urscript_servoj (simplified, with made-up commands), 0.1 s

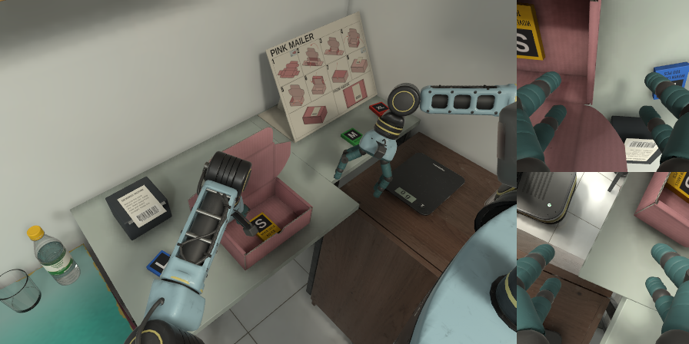R joints 21 94 -32 116 113 -66 -7, 388 -320 968, 5 44 -90, 91 35 22, 88, tips 19 -52 131, 19 52 131, -19 52 131, -19 -52 131. L joints 68 13 -69 84 53 -95 -28, 536 10 962, 25 -1 -97, 1 100 -1, 76, tips 19 46 131, 19 -46 131, -19 -46 131, -19 46 131. Torso joints 730. Base. Camera 135 288 1639, 49 -49 -72, -72 -70 -1
right: servoj([0.3629, 1.6434, -0.5609, 2.0226, 1.9709, -1.1537, -0.1248])
right: rq_move(55)
right: set_thumb([0.019, -0.052, 0.131])
right: set_index([0.019, 0.052, 0.131])
right: set_middle([-0.019, 0.052, 0.131])
right: set_ring([-0.019, -0.052, 0.131])
left: servoj([1.1784, 0.2279, -1.2025, 1.4688, 0.9307, -1.6603, -0.4865])
left: rq_move(83)
left: set_thumb([0.019, 0.046, 0.131])
left: set_index([0.019, -0.046, 0.131])
left: set_middle([-0.019, -0.046, 0.131])
left: set_ring([-0.019, 0.046, 0.131])
set_torso([0.730])
set_base([0.000, 0.000, 0.0000])

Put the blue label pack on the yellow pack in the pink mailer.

right: servoj([0.3623, 1.6441, -0.5615, 2.0218, 1.9709, -1.1533, -0.1260])
right: rq_move(54)
right: set_thumb([0.019, -0.051, 0.131])
right: set_index([0.019, 0.052, 0.132])
right: set_middle([-0.019, 0.052, 0.132])
left: servoj([1.1294, 0.4582, -1.1511, 1.5912, 0.9553, -1.6573, -0.5007])
left: rq_move(81)
set_base([0.000, 0.000, -0.0004])
